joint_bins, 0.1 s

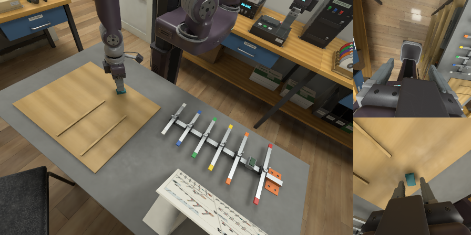R joints 122 48 2 128 3 2 -1, -103 -452 52, 0 -1 -100, -83 56 0, 42. L joints -29 13 -5 118 0 55 29, 348 25 322, 0 0 -100, 0 -100 0, 94. Torso joints 800. Base. Camera 323 -799 593, -20 54 -81, 82 55 16

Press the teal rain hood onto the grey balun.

128 128 128 128 128 128 128 113 128 128 128 128 128 128 128 255 128 128 128 128
